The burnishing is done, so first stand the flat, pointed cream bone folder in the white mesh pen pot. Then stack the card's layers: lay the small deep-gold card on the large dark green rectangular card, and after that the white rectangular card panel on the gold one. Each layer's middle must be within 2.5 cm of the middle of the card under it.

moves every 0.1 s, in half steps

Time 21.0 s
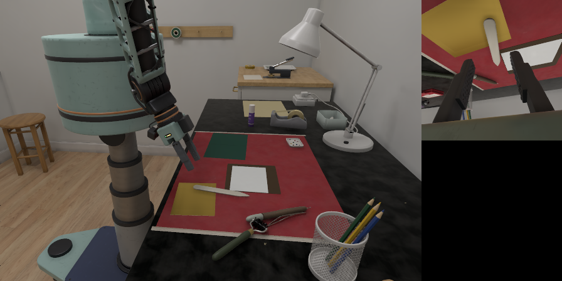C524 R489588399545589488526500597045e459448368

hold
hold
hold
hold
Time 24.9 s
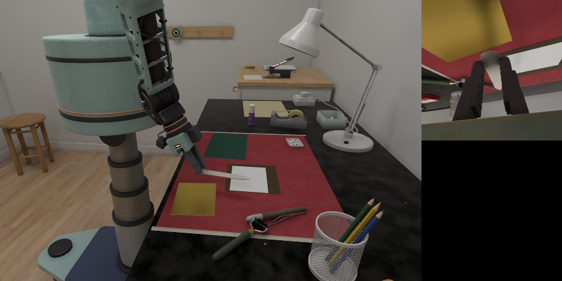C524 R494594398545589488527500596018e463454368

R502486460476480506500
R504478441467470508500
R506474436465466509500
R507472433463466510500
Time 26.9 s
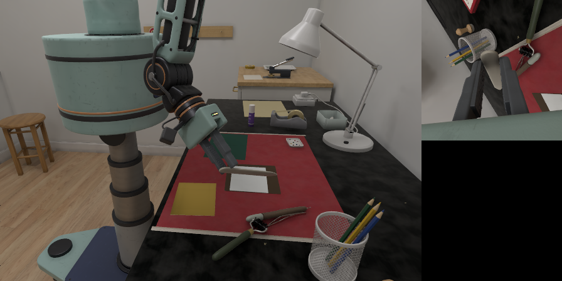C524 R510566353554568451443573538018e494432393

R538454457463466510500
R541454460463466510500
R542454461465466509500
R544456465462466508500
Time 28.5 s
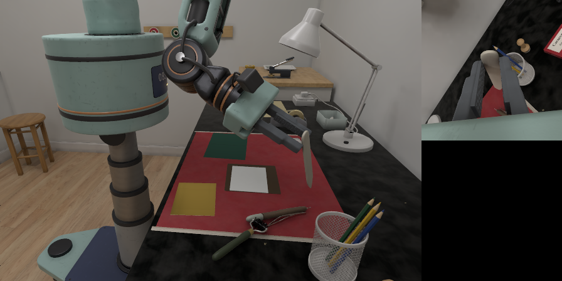C524 R538543336580543458441545433018e507437407

R540488495465466509500
R539490498463466510500
R537492499463466510500
R534494502463466510500
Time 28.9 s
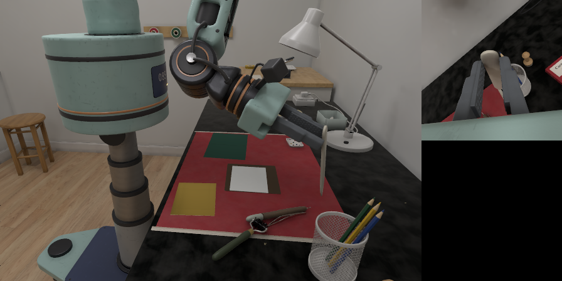C524 R545542336585539466454527415018e510442409

R534496502465466509500
R529498502465466509500
R530500504467468508500
R520500504475476507500
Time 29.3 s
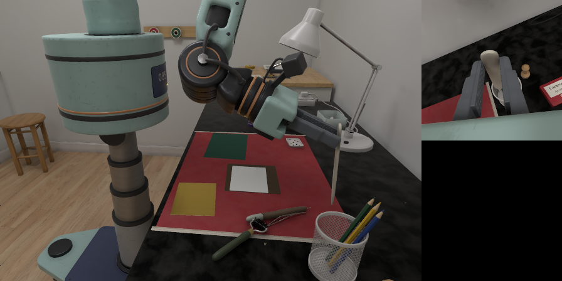C524 R549541336589538474468509406018e513447410

hold
hold
hold
hold
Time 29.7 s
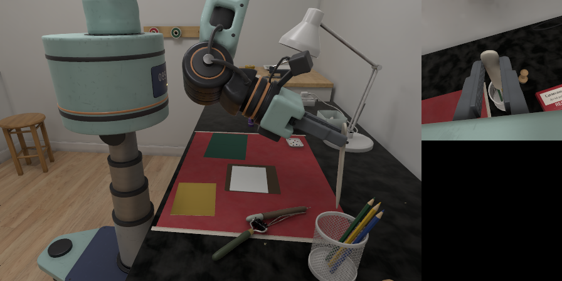C524 R551541336590538478476500403018e513449411

R496532500
R494566501
R492600501
R492610501
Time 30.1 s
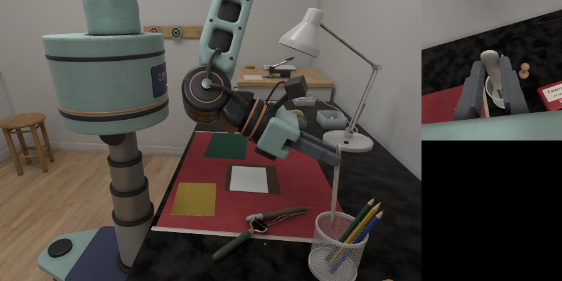C524 R551552336590538478476500403018e513455409

R492614501
R492610501
R492592501
R495564502500500500512e487550486
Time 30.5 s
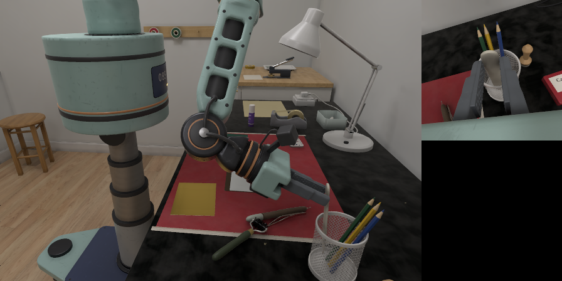C524 R550569336590538478476500403018e511470406

R497534503
R498514501
hold
hold
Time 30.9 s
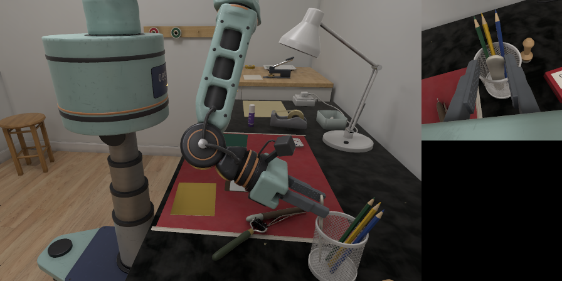C524 R549572337590538478476500403030e510474404

hold
hold
hold
R471476509
R442456517
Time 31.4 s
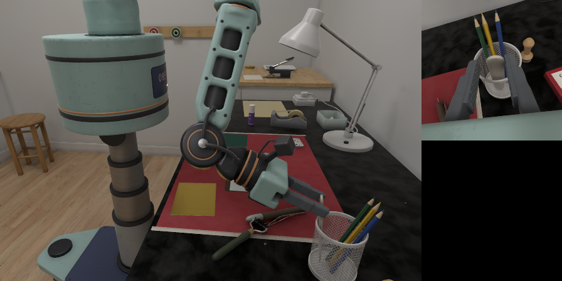C524 R549572337590538478476500403030e510473404

R418450528502504504500
R414462539506508508497
R420494551512518517500
R424520565517526523496
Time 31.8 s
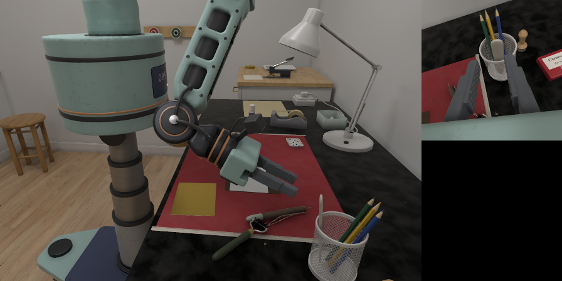C524 R536565342587542475472501404030e512465406

R428540574519530529500
R428550578522532530500
R429554580523534531500e524474544
R425556582523534531500e520478539
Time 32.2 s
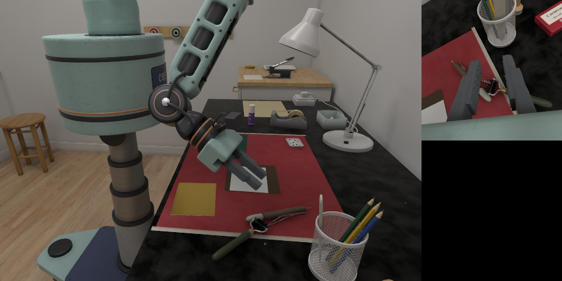C524 R524572354574558467455506411026e516460413

R428554583523534531500
R426554584523534531497
R426554584524534533500
R426552584524534533500
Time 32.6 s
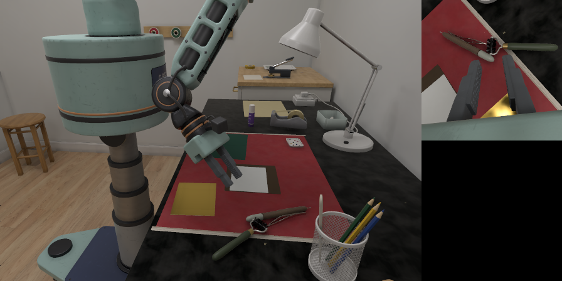C524 R512581367556574463438507422023e519458420

R424552585522534534500
R425552586523534531500
R423550587523534531500e511496526
R428548583522532530500e509500520
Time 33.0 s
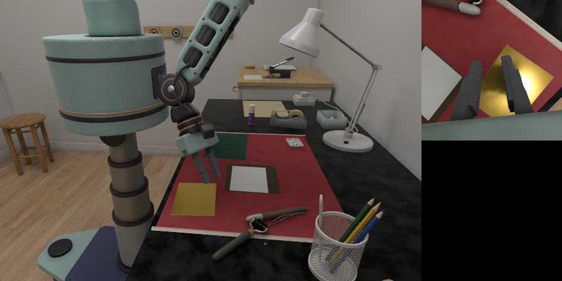C524 R501589379537585464425504434023e522457426

R448534561514522522500e505500511
R471520533508512514500e502500505
Re502498504
hold
